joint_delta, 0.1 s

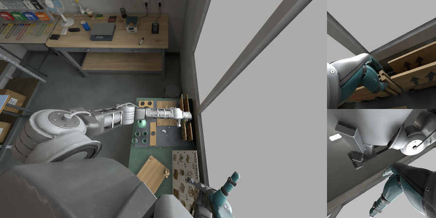R joints -37 16 -17 137 4 75 -5, 255 -161 776, 67 20 72, -68 -23 70, 96, tips 15 -12 123, 21 106 124, 4 106 125, -13 107 122. L joints 24 17 -57 57 24 -25 14, 521 88 153, 1 0 -100, -87 50 -1, 24, tips 15 -28 124, 23 -68 125, 6 -67 124, -10 -40 61. Torso joints 745. Base. Head 45 69. Camera 200 39 1083, 26 26 -93, 71 -71 0

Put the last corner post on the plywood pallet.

Rt500500500i500500500m500500500r500500500 L500501501503499498501485t503472490i499515496m500514495r500499497 B500500500 E500500
